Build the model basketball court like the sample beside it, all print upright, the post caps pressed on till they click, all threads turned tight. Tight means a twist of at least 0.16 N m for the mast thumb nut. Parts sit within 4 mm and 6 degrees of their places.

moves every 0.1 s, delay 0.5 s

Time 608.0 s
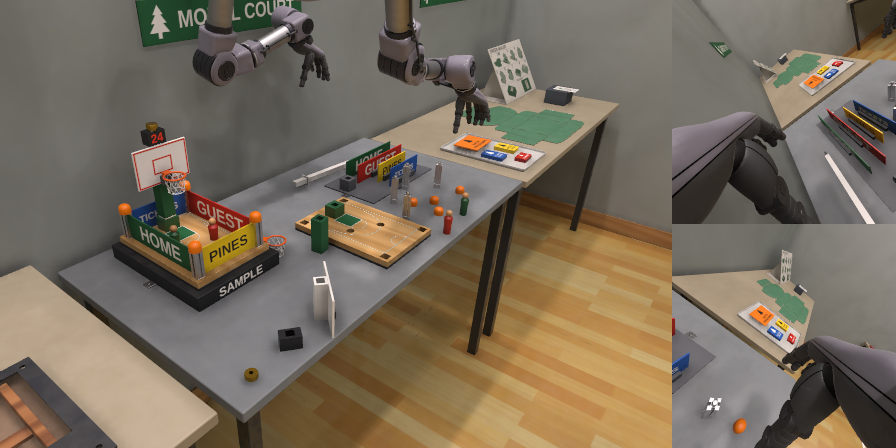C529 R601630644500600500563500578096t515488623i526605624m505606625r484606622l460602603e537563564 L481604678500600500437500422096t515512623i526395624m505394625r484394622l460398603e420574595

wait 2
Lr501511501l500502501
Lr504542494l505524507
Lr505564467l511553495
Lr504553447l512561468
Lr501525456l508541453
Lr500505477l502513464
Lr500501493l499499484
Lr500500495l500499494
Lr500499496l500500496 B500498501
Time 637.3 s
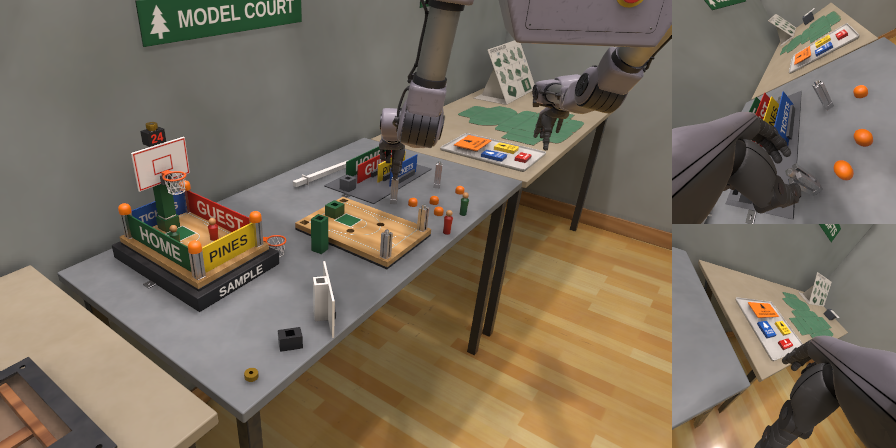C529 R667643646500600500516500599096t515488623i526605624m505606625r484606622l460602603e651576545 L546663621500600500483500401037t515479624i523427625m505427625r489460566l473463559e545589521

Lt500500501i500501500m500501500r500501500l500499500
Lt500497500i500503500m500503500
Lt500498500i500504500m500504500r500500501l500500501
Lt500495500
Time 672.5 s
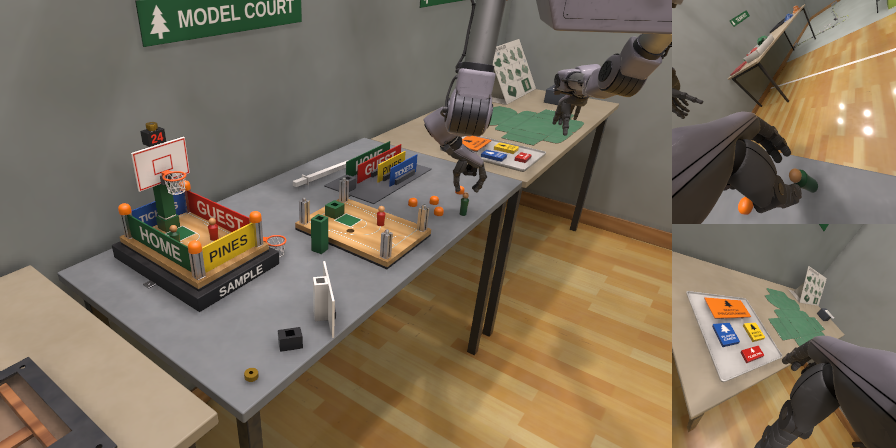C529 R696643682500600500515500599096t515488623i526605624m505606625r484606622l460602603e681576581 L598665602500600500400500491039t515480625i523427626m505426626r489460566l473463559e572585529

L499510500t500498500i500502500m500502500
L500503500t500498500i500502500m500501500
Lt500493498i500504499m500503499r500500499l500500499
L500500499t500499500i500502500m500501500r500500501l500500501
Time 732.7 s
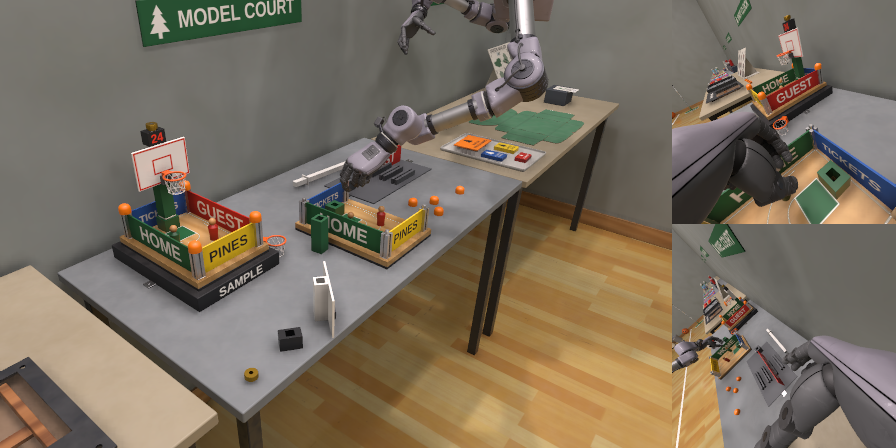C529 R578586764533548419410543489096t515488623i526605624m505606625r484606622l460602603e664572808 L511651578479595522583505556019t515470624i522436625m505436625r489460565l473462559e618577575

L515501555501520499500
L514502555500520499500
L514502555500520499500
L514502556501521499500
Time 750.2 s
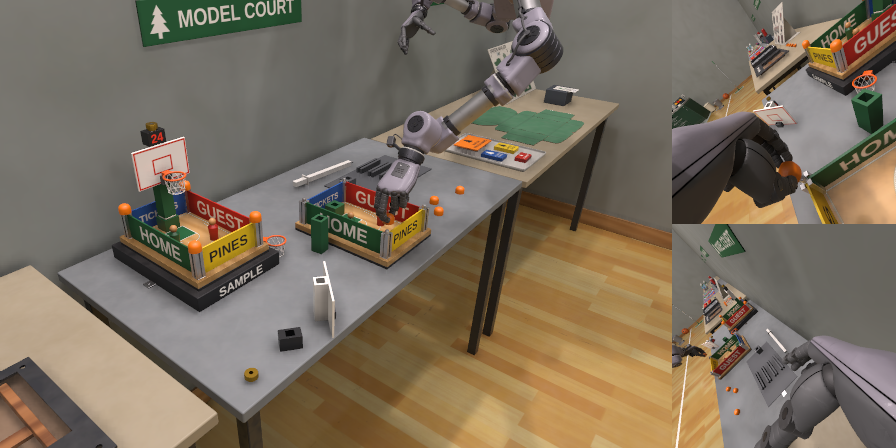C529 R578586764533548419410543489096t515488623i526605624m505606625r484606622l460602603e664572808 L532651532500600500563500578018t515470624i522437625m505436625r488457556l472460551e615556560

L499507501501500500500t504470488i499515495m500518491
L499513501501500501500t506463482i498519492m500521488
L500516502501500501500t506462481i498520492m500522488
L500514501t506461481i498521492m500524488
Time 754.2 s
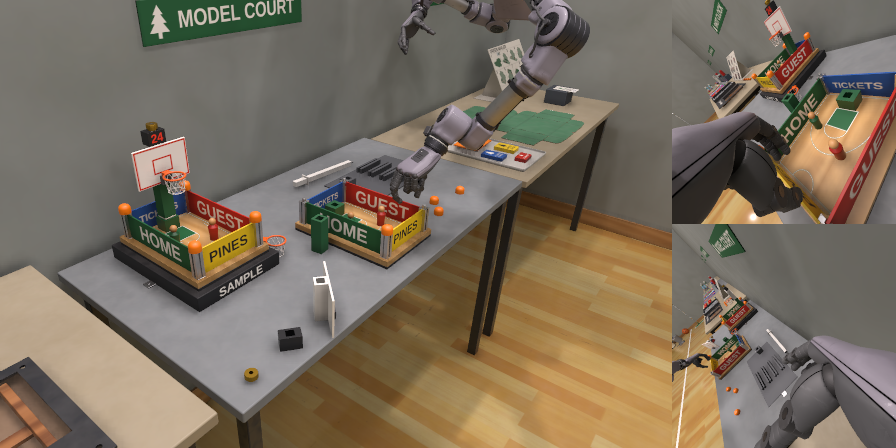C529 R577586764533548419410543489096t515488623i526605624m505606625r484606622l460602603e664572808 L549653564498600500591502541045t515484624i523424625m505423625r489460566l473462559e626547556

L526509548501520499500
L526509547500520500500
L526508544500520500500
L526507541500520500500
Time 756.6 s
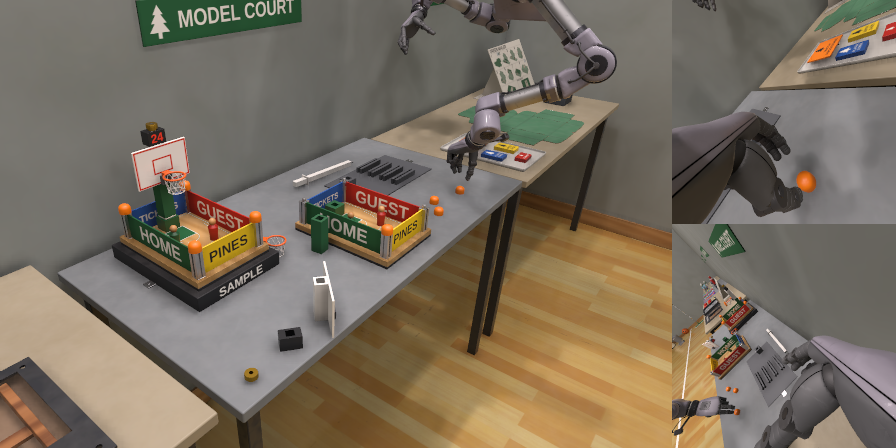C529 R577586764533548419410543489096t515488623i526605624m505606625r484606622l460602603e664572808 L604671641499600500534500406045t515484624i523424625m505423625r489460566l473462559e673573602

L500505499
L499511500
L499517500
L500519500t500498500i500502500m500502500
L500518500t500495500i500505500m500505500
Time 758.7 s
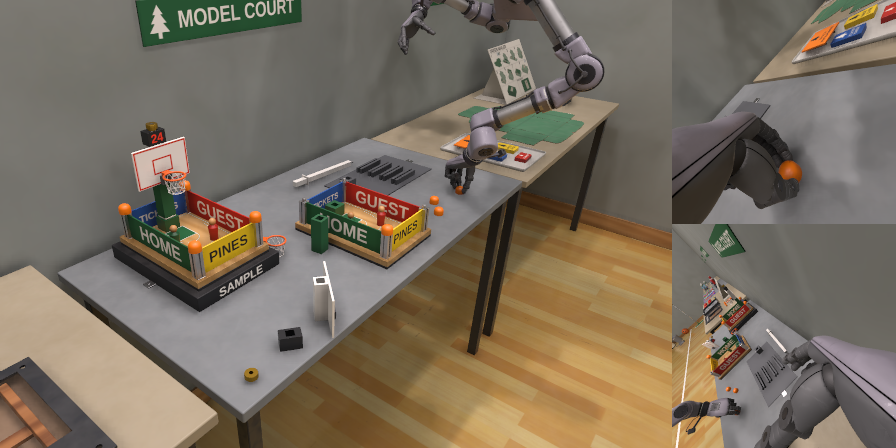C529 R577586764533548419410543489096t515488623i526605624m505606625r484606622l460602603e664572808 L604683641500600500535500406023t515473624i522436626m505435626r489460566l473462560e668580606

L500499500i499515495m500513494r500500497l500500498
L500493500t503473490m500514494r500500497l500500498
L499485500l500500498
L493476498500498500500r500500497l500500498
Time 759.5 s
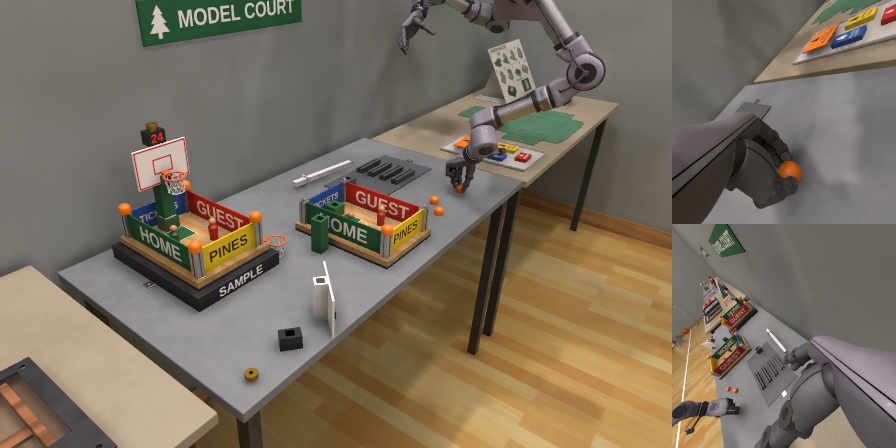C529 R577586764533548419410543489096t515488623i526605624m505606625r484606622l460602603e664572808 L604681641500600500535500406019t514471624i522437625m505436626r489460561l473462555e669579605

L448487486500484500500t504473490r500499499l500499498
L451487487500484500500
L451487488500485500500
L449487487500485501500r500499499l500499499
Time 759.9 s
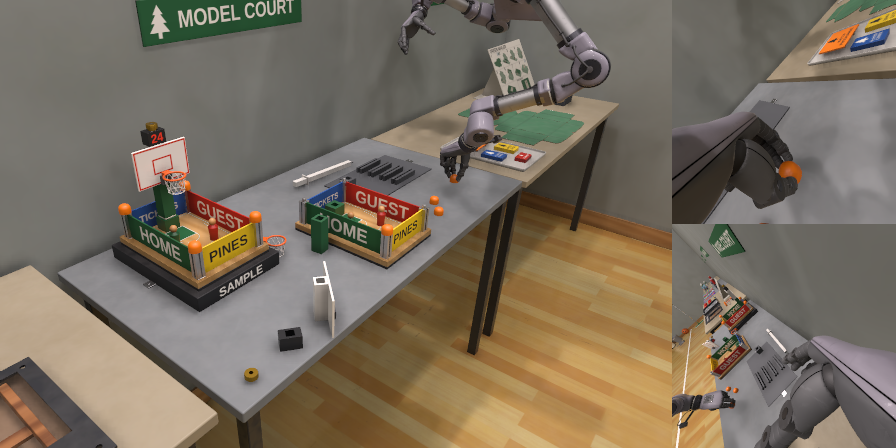C529 R578586764533548419410543489096t515488623i526605624m505606625r484606622l460602603e664572808 L596671638500600500543500410019t514471624i522437625m505436626r488459558l473462553e669576600

L450487487499484501500
L451487487499484500500
L451488487500485500500
L450487487500485501500
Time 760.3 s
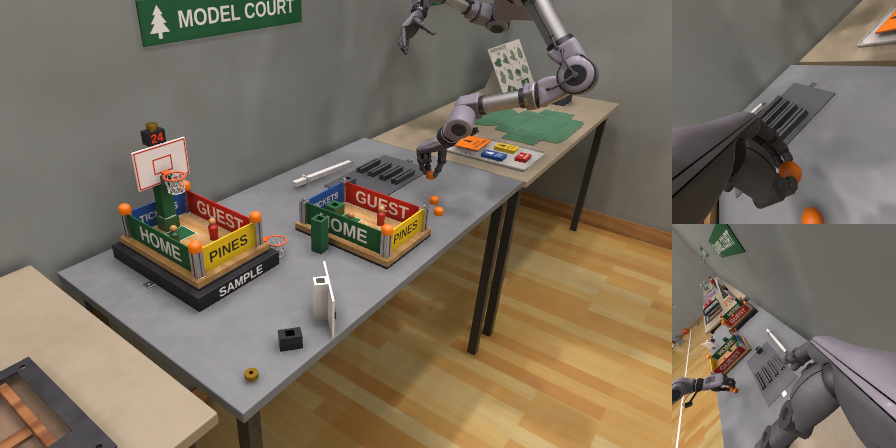C529 R578586764533548419410543489096t515488623i526605624m505606625r484606622l460602603e664572808 L574665632501600500563500422019t514471624i522437625m505436626r488458556l472460551e658579592

L451487487499484500500
L451487487499484500500
L449487487500484500500
L450487487500485501500
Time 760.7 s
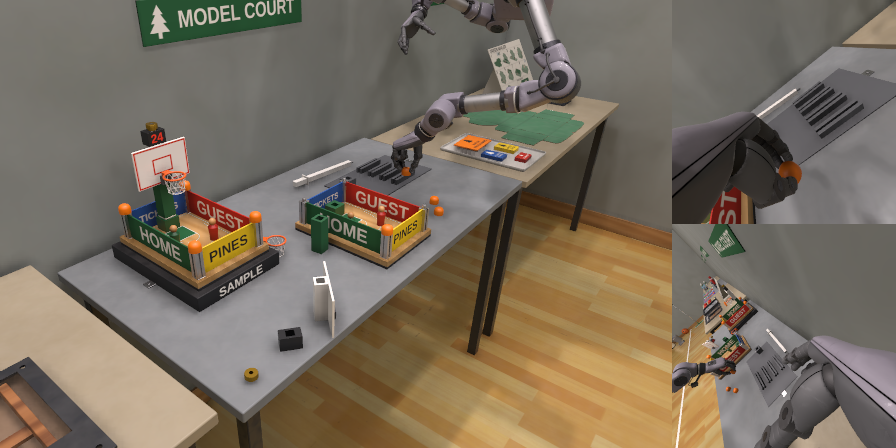C529 R578586764533548419410543489096t515488623i526605624m505606625r484606622l460602603e664572808 L553659626501600500579500438019t514471624i522437625m505436626r488457556l472460551e645583588

L450487487499485501500
L453489488499485500500
L457493489500486500500t505473490m500515493
L473503493500491500500
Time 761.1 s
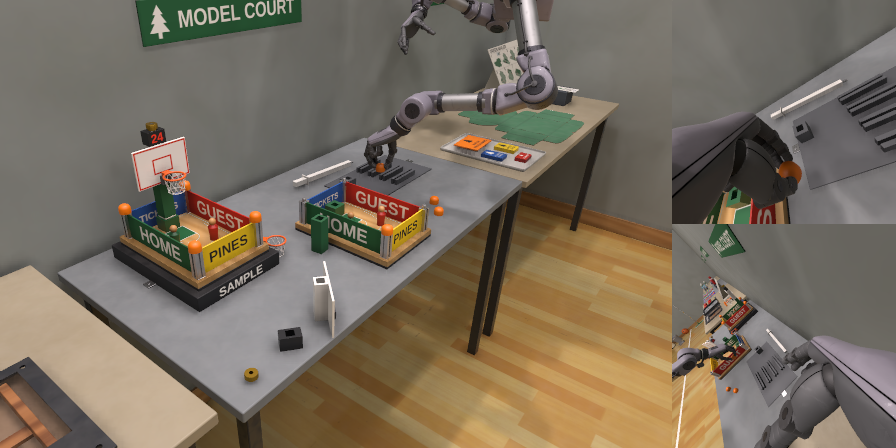C529 R577586764533548419410543489096t515488623i526605624m505606625r484606622l460602603e664572808 L532654620500600500590500457019t514471624i522437626m505436626r488457556l472460551e631587587

L489511498
L499511500
hold
L500500500499500501500
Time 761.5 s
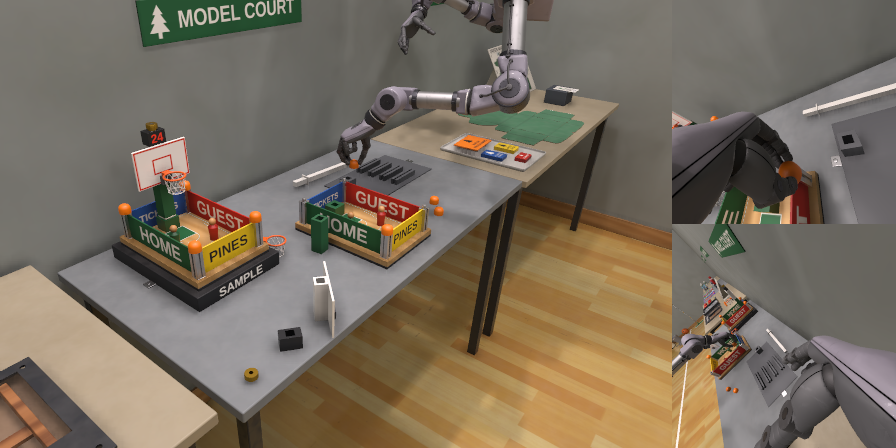C529 R577586764533548419410543489096t515488623i526605624m505606625r484606622l460602603e664572808 L511649614500600500598500479019t514471624i522437626m505436626r488457556l472460551e615590591

hold
hold
hold
L500507499501500500500t504469487i499518493m500517492
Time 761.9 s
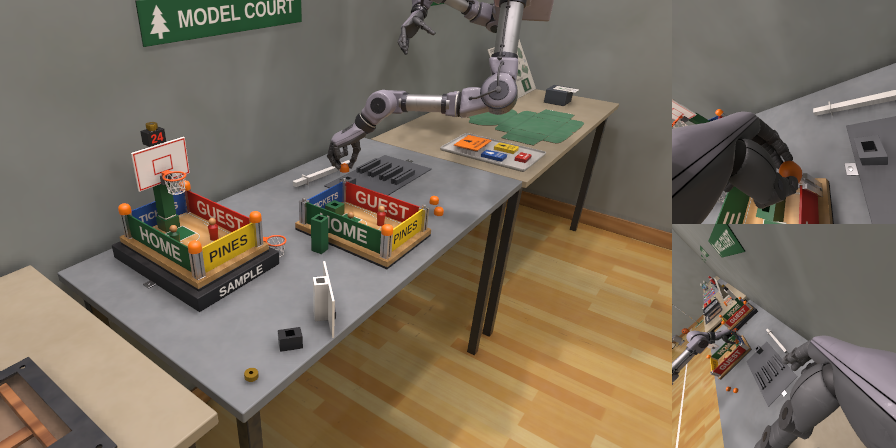C529 R578586764533548419410543489096t515488623i526605624m505606625r484606622l460602603e664572808 L506652613501600500599500484019t515471624i522437626m505437625r488457556l472460551e609593596

L501513498t505462482i498522491m500520489
L501514499t506460481m500521489
L500511500t506460480i498523490m500522488
L500509500
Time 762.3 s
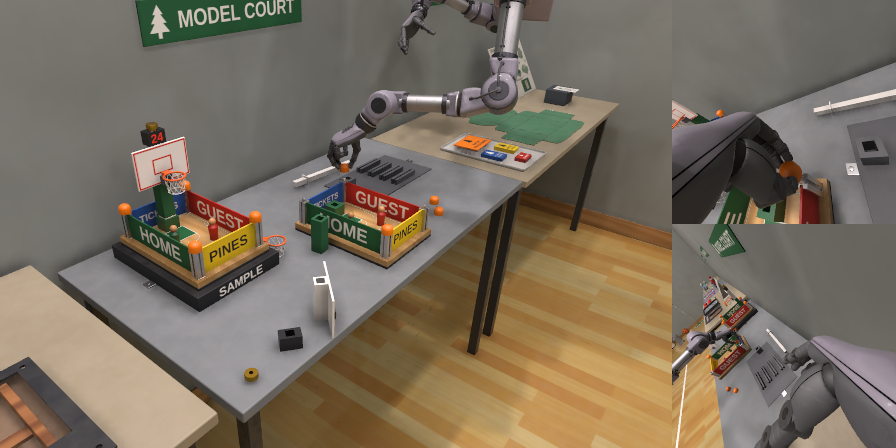C529 R577586764533548419410543489096t515488623i526605624m505606625r484606622l460602603e664572808 L506652613500600500599500484019t515471624i522437626m505437625r488457556l472460551e610593596

L501507500
L501505499
hold
hold
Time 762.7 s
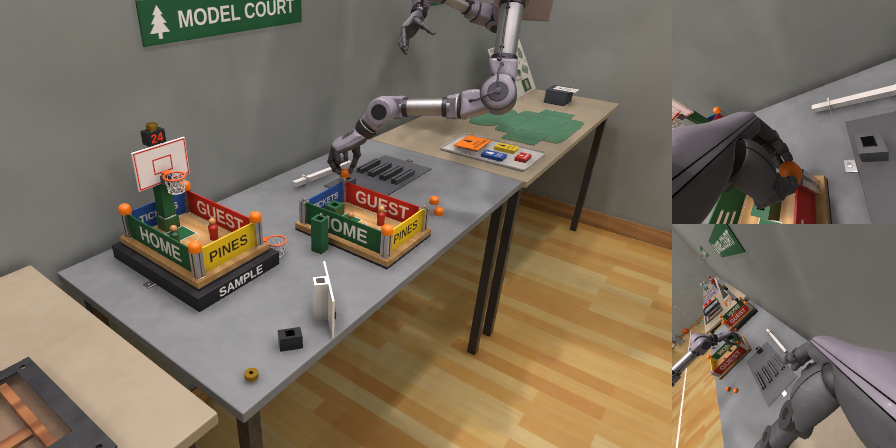C529 R578586764533548419410543489096t515488623i526605624m505606625r484606622l460602603e664572808 L506656613500600501599500484018t515470624i522438625m505437626r488457556l472460551e610594598

L500500500
hold
L501504500501500499500
L503509500
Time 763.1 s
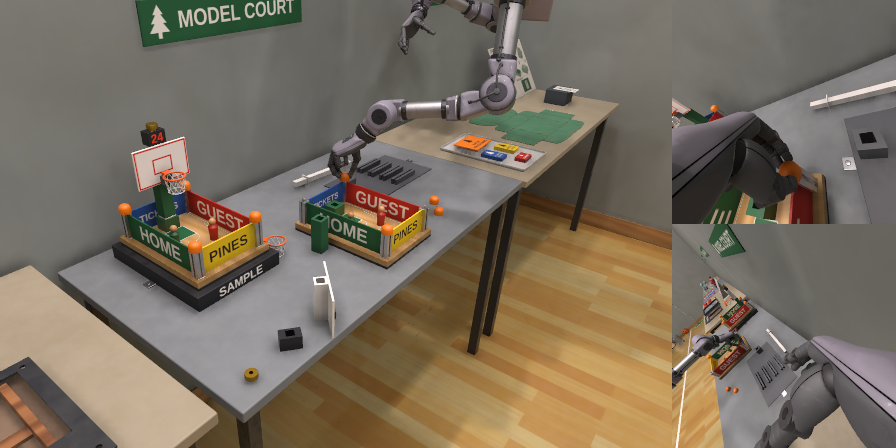C529 R577586764533548419410543489096t515488623i526605624m505606625r484606622l460602603e664572808 L506659613500600501599500484018t515470624i522437625m505437626r488457556l472460551e609595599

L507513498
L511518497
L514522497
L515525497
L515525497t505459480i498523491m500521490
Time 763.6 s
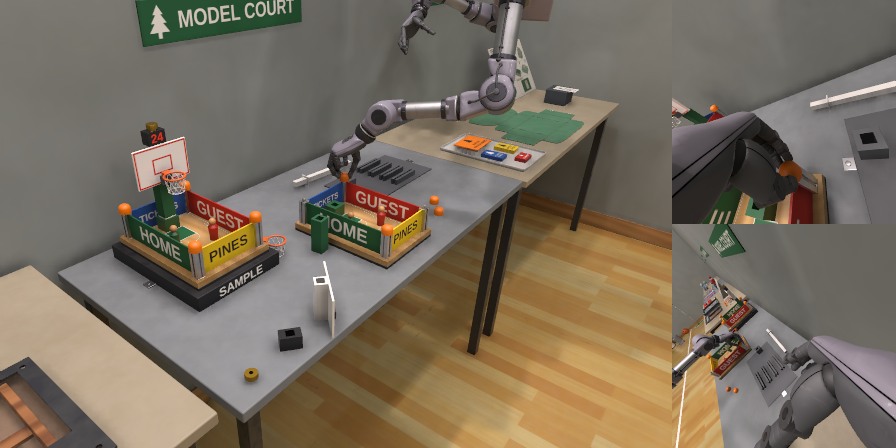C529 R577586764533548419410543489096t515488623i526605624m505606625r484606622l460602603e664572808 L506659613500600501599500484018t515470624i522438625m505437626r488457556l472460551e609595599

L515525497
hold
hold
L508514498500500498500
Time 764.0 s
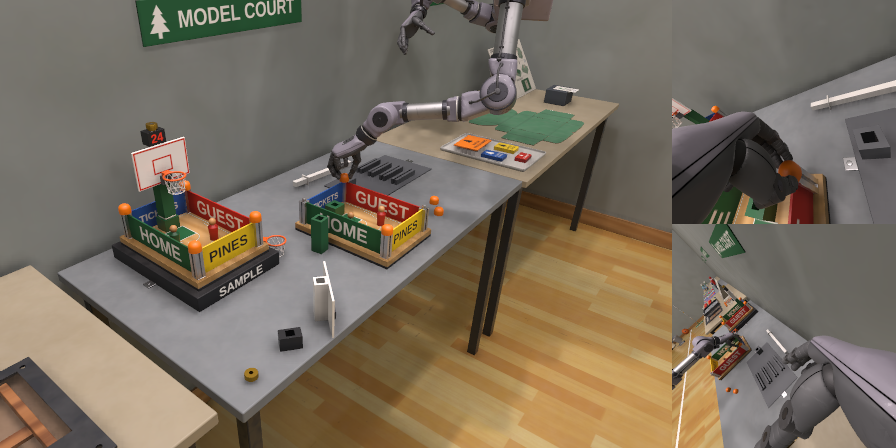C529 R577586764533548419410542489096t515488623i526605624m505606625r484606622l460602603e664572808 L506660612497600502599503483018t515470624i522437625m505437625r488457556l472460551e610594599

L503505499500500499500t504469487i498519494m500517493
L500502500t501489497i499507498m500506498
L499501500500500499500t500501500i500500499m500500499
L500501500t500501500i500499500
L501501499500500500500t500501500i500499500m500499500
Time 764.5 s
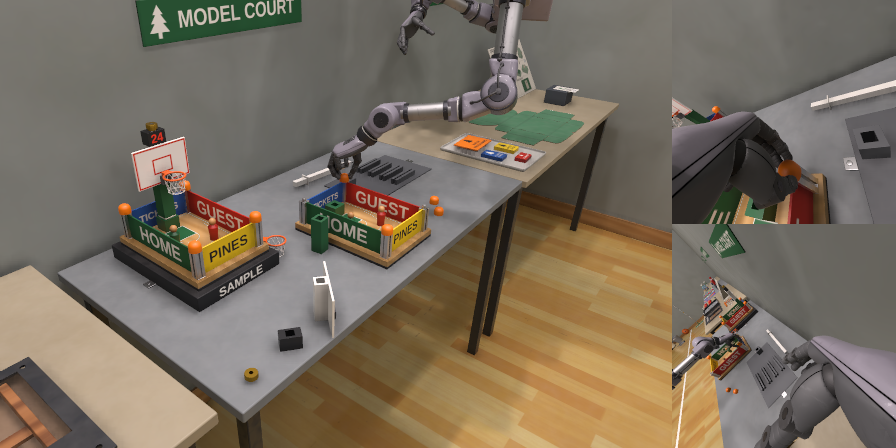C529 R577586764533548419410542489096t515488623i526605624m505606625r484606622l460602603e664572808 L506660612497600502599503483018t515470623i522437625m505436625r488457556l472460551e611594599

Li500499500m500499500
L500499500t500502500i500497500m500497500
L500493500t500507500i501493500m500493500r500501503l500501502
L502485500t500504500i500497500m500496500r500502505l500501504
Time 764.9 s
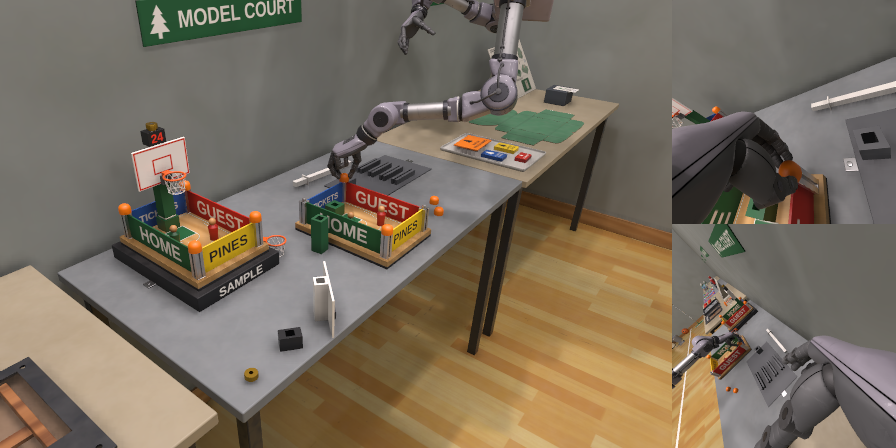C529 R577586764533548419410543489096t515488623i526605624m505606625r484606622l460602603e664572808 L506659612497600502599503483020t515471624i522436626m505436626r488457556l472460551e610594598

L512480501500503500500t500504501i500496500m500495500r500502506l501502505
L526481503500506500500t500505501i500495500m500495500r500501506l501502505
L541493504500508499500t500506501i501494500m500494500r500501505l500501504
L549507505499510499500t500505500r500500504l500501504
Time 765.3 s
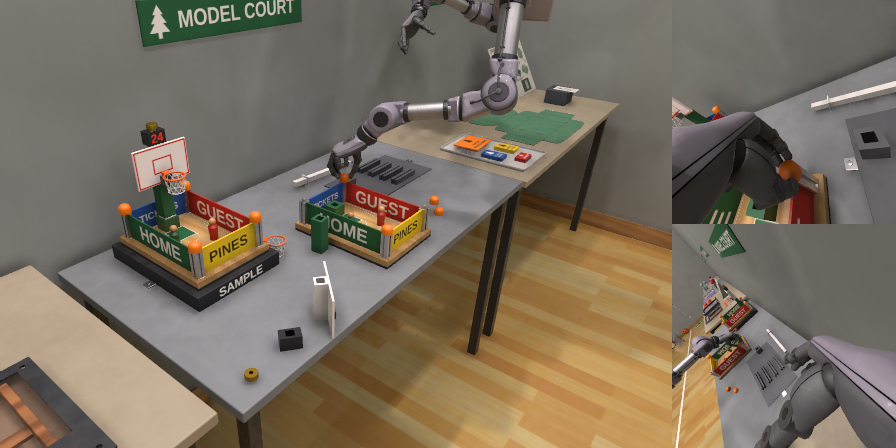C529 R577586764533548419410543489096t515488623i526605624m505606625r484606622l460602603e664572808 L506659612497600502599503483024t515473624i522434626m505434625r488457556l472460551e610594598

L552513506499511499500
L553514506500511500500r500500501
L553514506500511500500
L553514506500511499500
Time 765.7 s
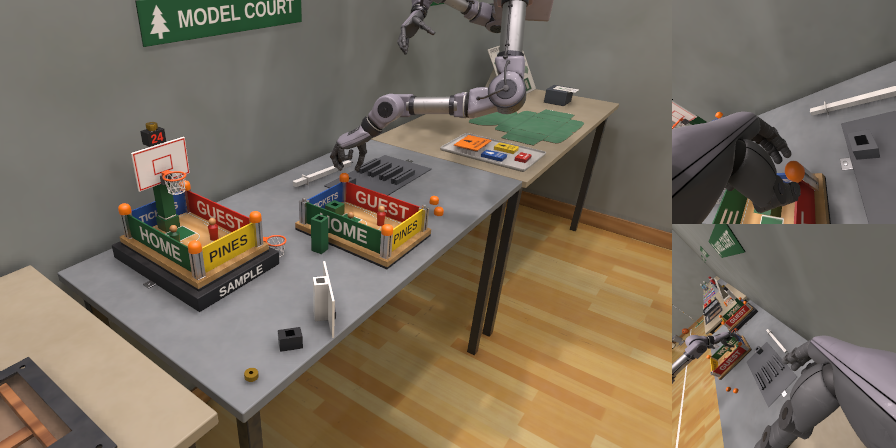C529 R577586764533548419410543489096t515488623i526605624m505606625r484606622l460602603e664572808 L512652613497600502598503479036t515478624i523428626m505427625r489460562l473462556e615591591

L552514506500511499500
L553514506500511499500
L553514506500511499500
L553514506500511499500
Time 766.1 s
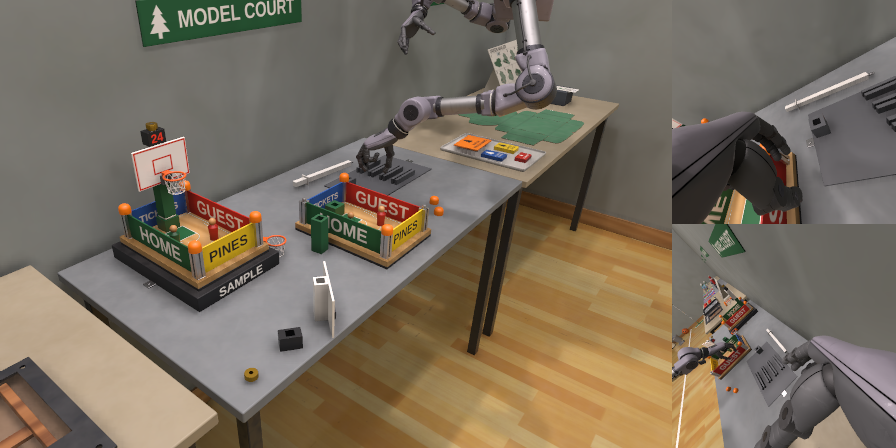C529 R577586764533548419410543489096t515488623i526605624m505606625r484606622l460602603e664572808 L533656615498600501594502465045t515483624i523424626m505423626r489460566l473463559e632585585

L551515505500510499500
L544516505500509499500
L528518504500506499500
L510518502
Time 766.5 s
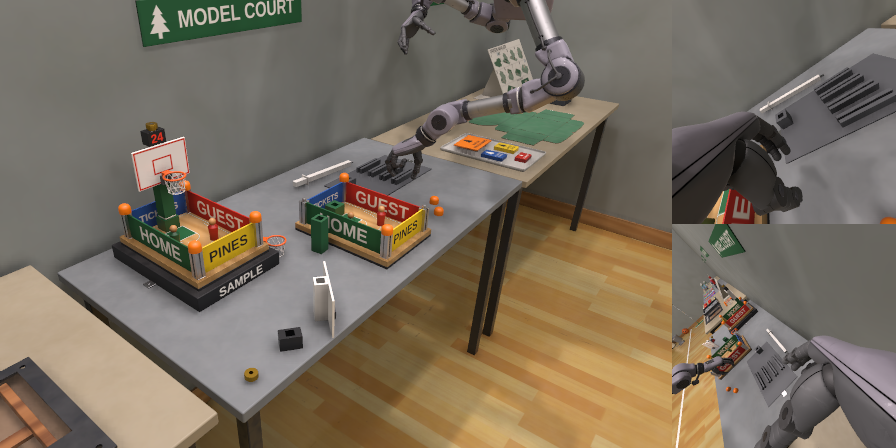C529 R577586764533548419410543489096t515488623i526605624m505606625r484606622l460602603e664572808 L555661618499600500587501450045t515483624i523424626m505423626r489460566l473463559e647579584

L501512500
hold
hold
hold
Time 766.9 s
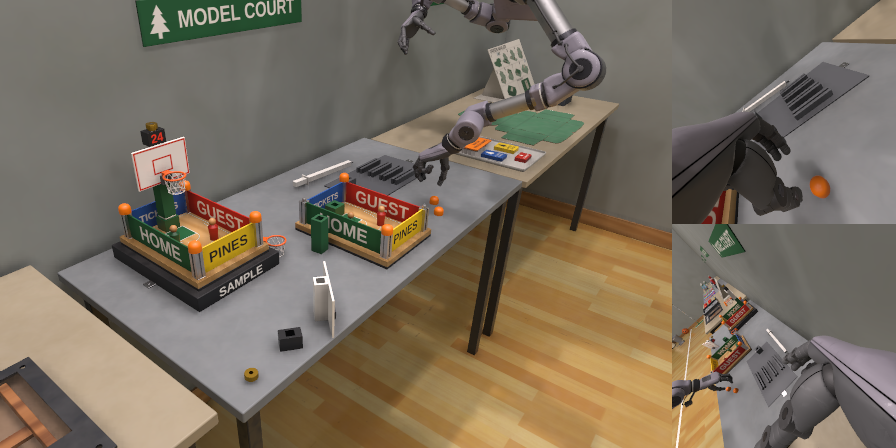C529 R578586764533548419410543489096t515488623i526605624m505606625r484606622l460602603e664572808 L577668621499600500578500438045t515483624i523424626m505423626r489460566l473463559e660574587

hold
L500505500
L500511500
L500517501
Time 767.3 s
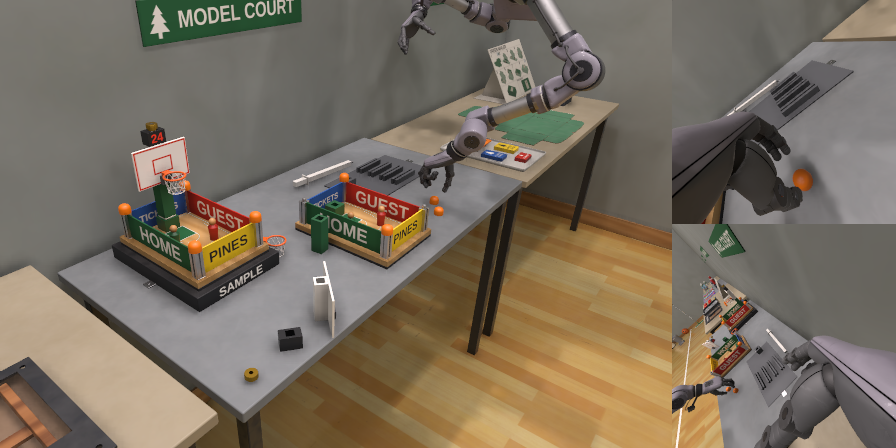C529 R577586764533548419410543489096t515488623i526605624m505606625r484606622l460602603e664572808 L580673622500600500577500436045t515483624i523424626m505423625r489460566l473463559e660576590

L500519501t500498500i500503500m500502500
L500518500i500502500
L500514500t501492499i500504499m500504499l500500499
Lt500499500i500502500m500501500l500499500
L499502500t500499500m500501500
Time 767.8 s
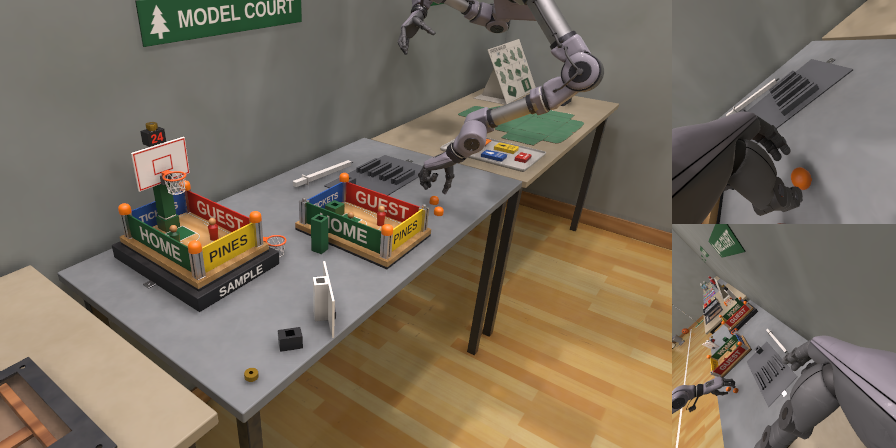C529 R577586764533548419410543489096t515488623i526605624m505606625r484606622l460602603e664572808 L580675621500600500577500436045t515483624i523424626m505423625r489460566l473463559e660577591

Lt501490498i500506499m500506499r500500499l500500499
Lt500499500i500501500m500501500r500500501l500501500
Lt500498500i500504500m500504500
Lt499500501i500503501m500504501r500500501l500500501
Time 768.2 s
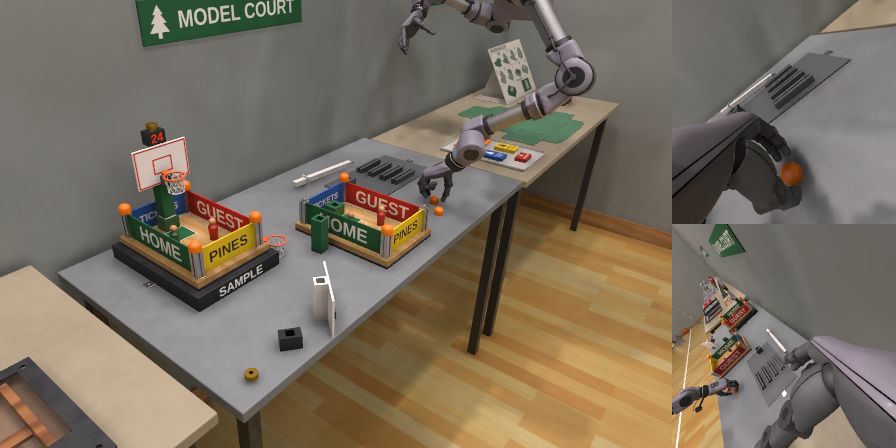C529 R577586764533548419410543489096t515488623i526605624m505606625r484606622l460602603e664572808 L580682622500600500577500436040t515481624i523426625m505425625r489460566l473463559e658581595

Li500505500
Lt500497500i499505500m500505500
Lt500496500i499506500m500506500
Lt500496500m500506500
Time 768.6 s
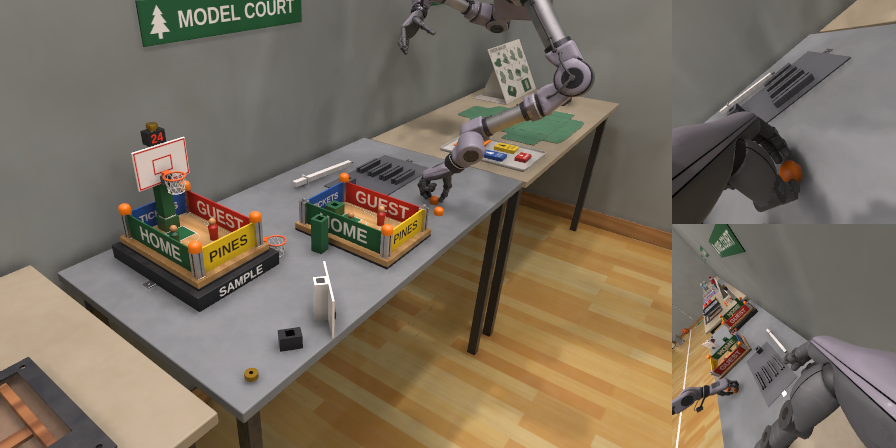C529 R577586764533548419410543489096t515488623i526605624m505606625r484606622l460602603e664572808 L579683622500600500577500436029t516474623i522431625m505429625r489460565l473462559e657582595

Lt500501500i500501500m500505500
Lt501494499i500504499m500503499r500500499
L501501500t502482495i499509497m500507496r500500497l500500498
Lt502473491i499513496m500510495
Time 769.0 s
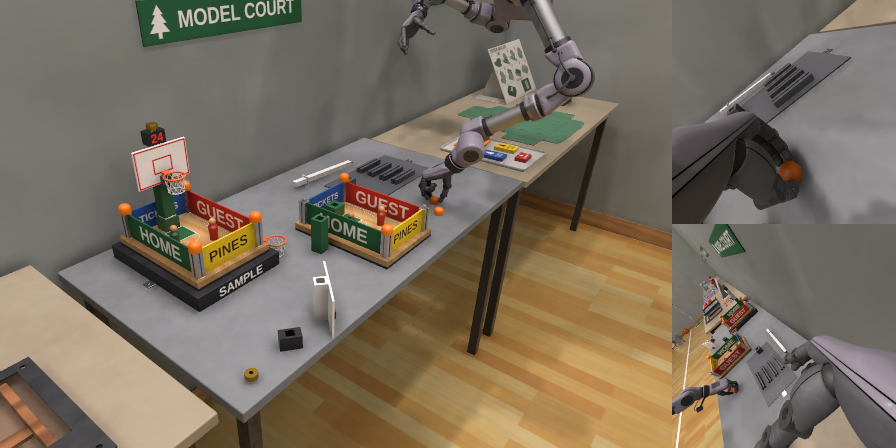C529 R577586764533548419410543489096t515488623i526605624m505606625r484606622l460602603e664572808 L579683622500600500577500436025t515474624i522434625m505433626r489460567l473463560e657582595

Lm500510495r500500497l500500497
L500496500t502475491i499514495m500512494r500500497
L500488500t503473490i499515495m500514494r500500497l500500498
L498477499t504473490i499516494m500515493r500500497l500500498
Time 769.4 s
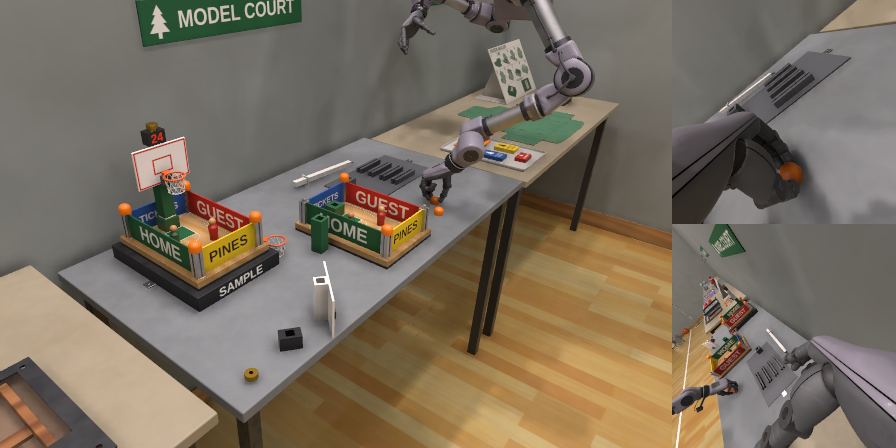C529 R577586764533548419410543489096t515488623i526605624m505606625r484606622l460602603e664572808 L579683622500600500577500436022t515474625i522437626m505438626r489460566l473463560e657581595

L496468498r500500497l500500498
L487465495500498500500l500500498
L475468490500495500500r500499497l500499498
L463474485500492500500
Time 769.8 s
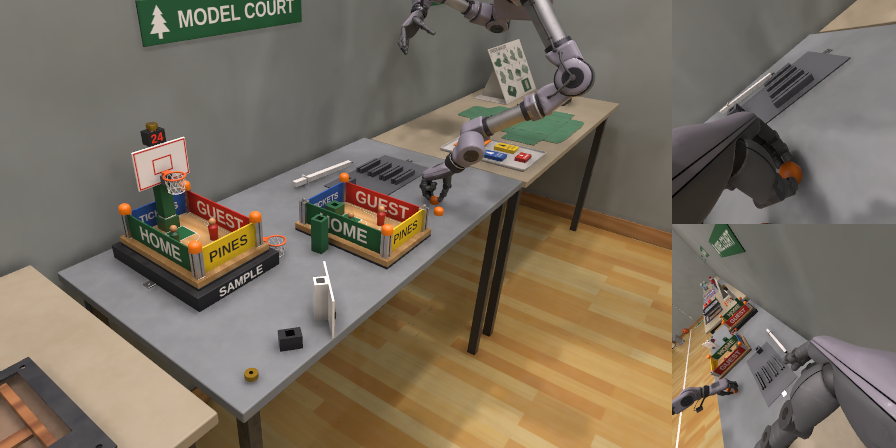C529 R577586764533548419410543489096t515488623i526605624m505606625r484606622l460602603e664572808 L580682622500600500577500436019t514471624i522438626m505437625r489460563l473462557e658581595

L454482482500490500500
L449486480500488500500r500499499l500499498
L448488479500488501500
L449488478500488501500
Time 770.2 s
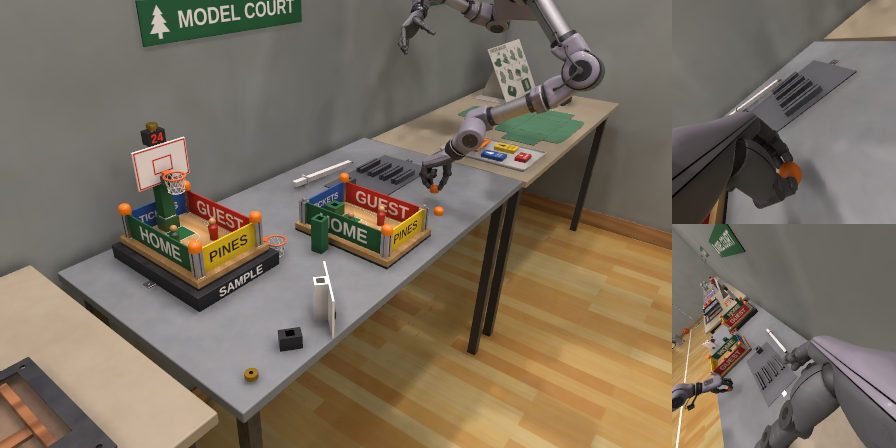C529 R578586764533548419410543489096t515488623i526605624m505606625r484606622l460602603e664572808 L577670621500600500578500437018t514471624i522438625m505437626r489460559l473462554e659575588

L449489479500489500500r500499499l500499499
L448488479500488500500
L448488479499488500500
L449489479499489501500
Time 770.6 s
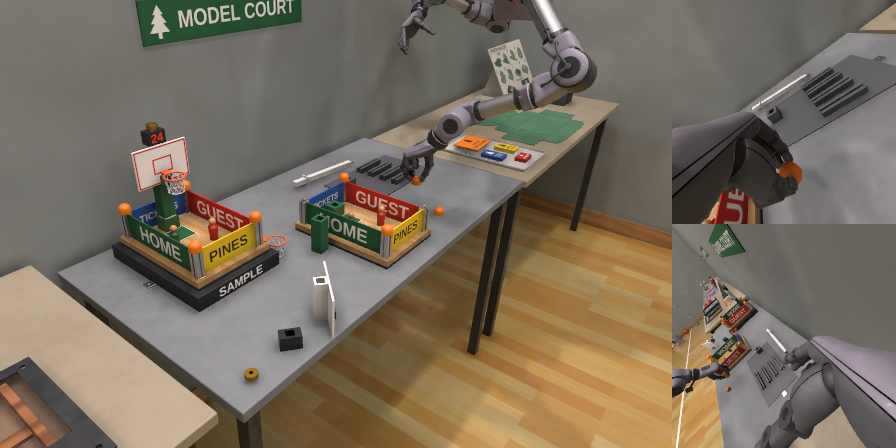C529 R577586764533548419410543489096t515488623i526605624m505606625r484606622l460602603e664572808 L559661613501600500586499448018t514471624i522438625m505437626r488459557l473461553e646573578

L450489480500489501500
L450488480500489500500
L449488479499489500500
L447488479499488501500
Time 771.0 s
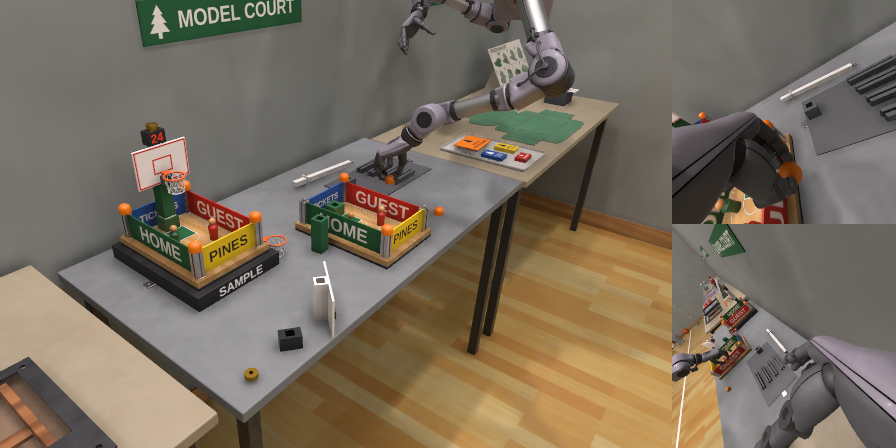C529 R577586764533548419410543489096t515488623i526605624m505606625r484606622l460602603e664572808 L537656604501600501593500464018t514471624i522438625m505437626r488458556l472460551e630574573

L448488479499488501500
L450489480499489500500
L448488479499489500500
L453495482499490500500
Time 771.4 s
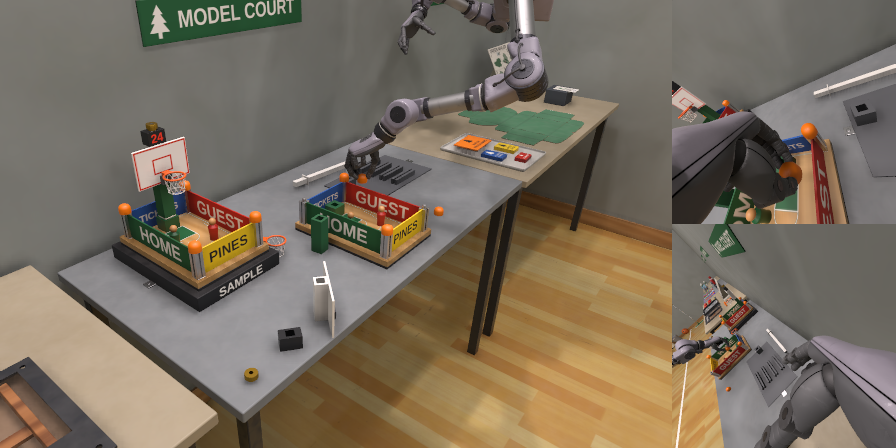C529 R578586764533548419410543489096t515488623i526605624m505606625r484606622l460602603e664572808 L516651594501600501598500480018t514471624i522438625m505437626r488457556l472460551e616577575

L462507485499491501500t505473490
L475516490499494501500
L489520496499497500500
L497517499
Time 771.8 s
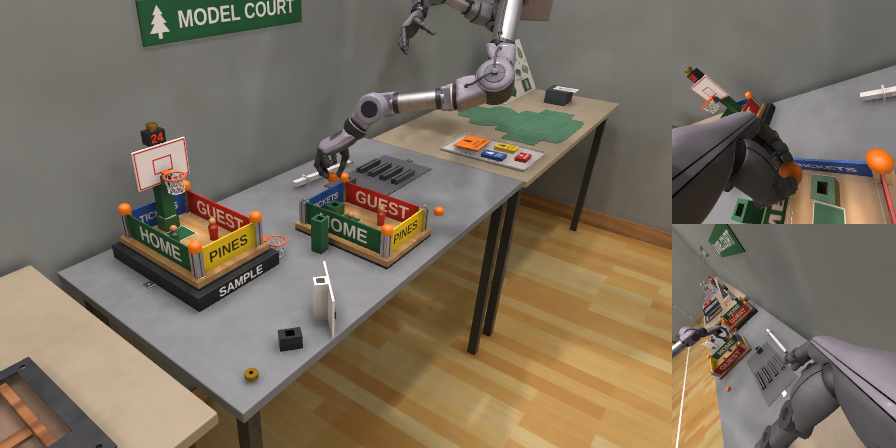C529 R578586764533548419410543489096t515488623i526605624m505606625r484606622l460602603e664572808 L494646585500600501600500497018t514471624i522438625m505437626r488457556l472460551e598581582

L500509501
hold
hold
hold
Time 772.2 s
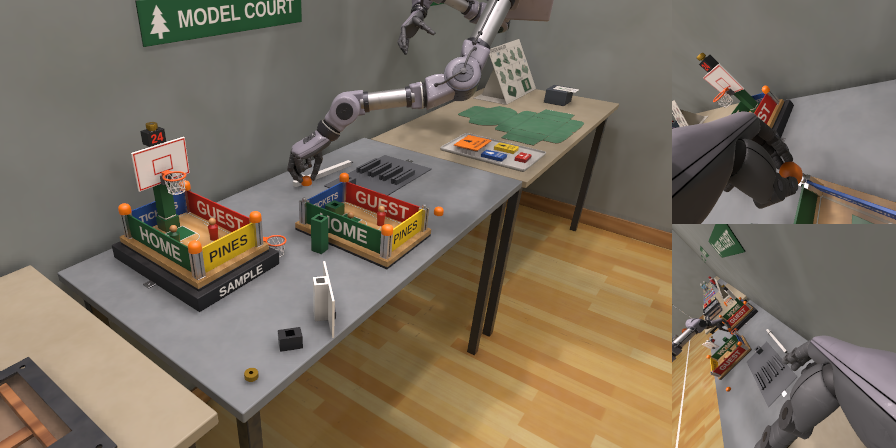C529 R577586764533548419410543489096t515488623i526605624m505606625r484606622l460602603e664572808 L478647578500600501600500509018t515471624i522438625m505437626r488457556l472460551e580582594

hold
L500506498t505462483i498521492m500519490
L499512497t505460481i498522491m500521489
L499514498t506459480i498523491m500522489
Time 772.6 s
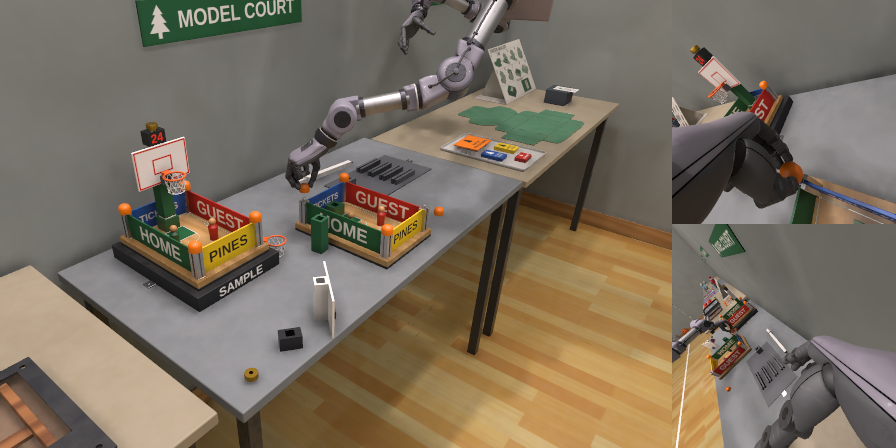C529 R577586764533548419410543489096t515488623i526605624m505606625r484606622l460602603e664572808 L477652578500600500599500510018t515471624i522438625m505438625r488457556l472460551e578583597

L500512500499500500500i498524490m500522488
L500510500
L500507500
hold
L500501500
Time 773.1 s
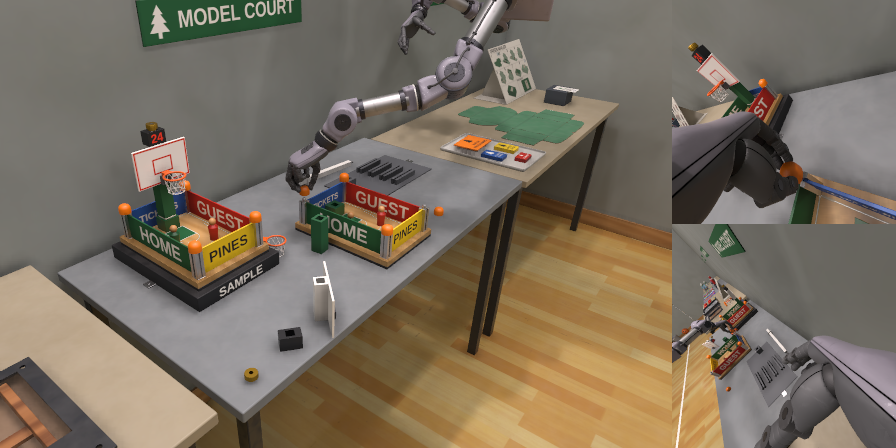C529 R578586764533548419410543489096t515488623i526605624m505606625r484606622l460602603e664572808 L477654577500600500599500510018t515471624i522438626m505438626r488457556l472460551e576583599

hold
hold
L503506500
L505511501
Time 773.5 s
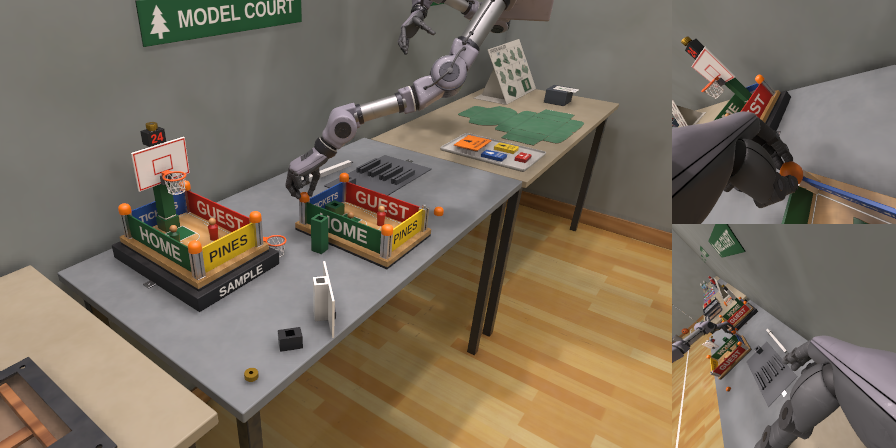C529 R577586764533548419410543489096t515488623i526605624m505606625r484606622l460602603e664572808 L477658577500600499599500510017t515470624i522438626m505438626r488457556l472460551e574583601

L509517501
L514522502
L517526503t505459480m500521489
L519530504
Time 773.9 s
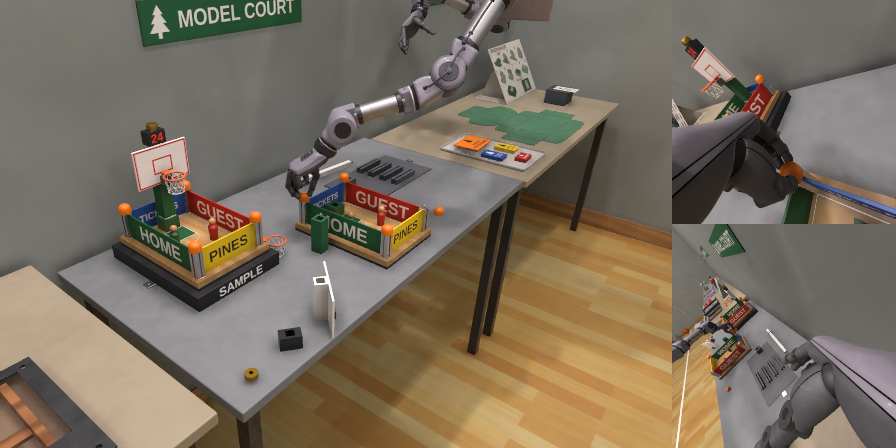C529 R577586764533548419410543489096t515488623i526605624m505606625r484606622l460602603e664572808 L477658577500600499599500510017t515470624i522438626m505438626r488457556l472460551e574583602

L519531504
hold
hold
L512517502501500498500
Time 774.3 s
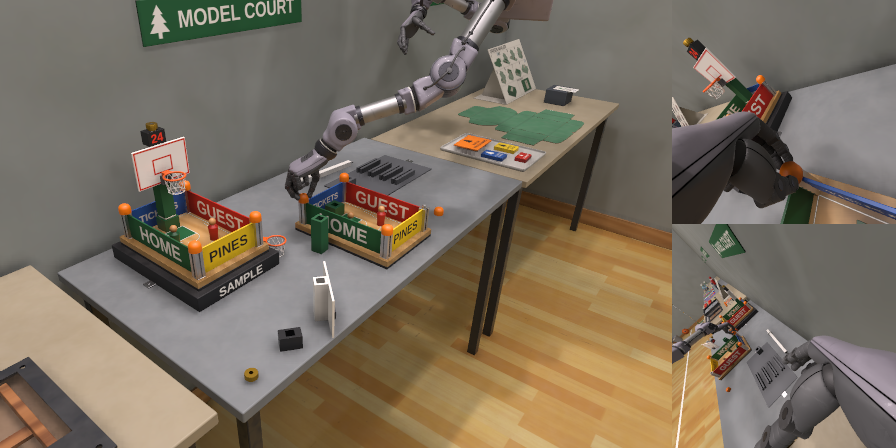C529 R577586764533548419410542489096t515488623i526605624m505606625r484606622l460602603e664572808 L476659576498600498599502510018t515471624i522438626m505438625r488457556l472460551e574583602

L505506501500500499500t504467487i499518493m500516493
L501502500500500500500t501489497i499506498m500506498
L499500499t500501500i500499500m500500499
L499500499t500501500
